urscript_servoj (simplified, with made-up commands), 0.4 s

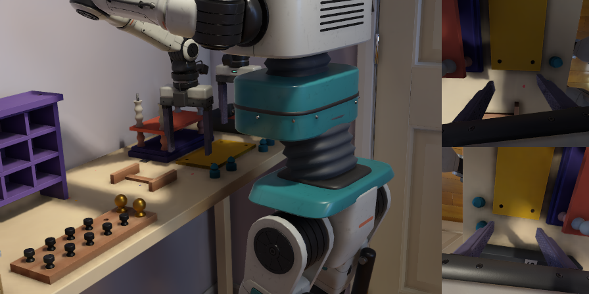R joints 76 56 -90 110 79 -81 -45, 419 -253 67, 0 2 -100, 98 17 0, 94. L joints 100 10 -119 104 93 -60 21, 372 9 58, 1 -1 -100, -94 -34 0, 94. Torso joints 394. Base. Camera -673 1049 510, 64 -71 -29, -75 -66 -4
right: servoj([1.3212, 0.9824, -1.5669, 1.9235, 1.3831, -1.4170, -0.7923])
right: rq_move(69)
left: servoj([1.7392, 0.1675, -2.0814, 1.8169, 1.6195, -1.0516, 0.3724])
left: rq_move(67)
set_torso([0.394])
set_base([0.000, 0.000, 0.0000])

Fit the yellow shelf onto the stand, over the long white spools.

right: servoj([1.2601, 0.9684, -1.5969, 1.8866, 1.3270, -1.3462, -0.8029])
left: servoj([1.6890, 0.1559, -2.1165, 1.7901, 1.5674, -1.0116, 0.2070])
set_torso([0.393])
